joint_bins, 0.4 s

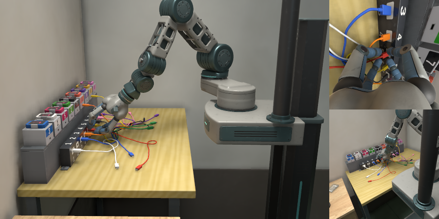R joints 65 -101 38 122 26 -18 80, 592 8 54, 71 0 -71, 50 -70 50, 25, tips 0 -22 158, 23 0 157, 0 22 157, -22 0 158. Torso joints 594. Base. Camera 267 1257 479, 5 -96 -27, -100 -5 0

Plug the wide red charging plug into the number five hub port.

129 128 127 130 126 126 126 15 128 133 128 123 128 128 128 123 128 132 128 128 128 128 128 128
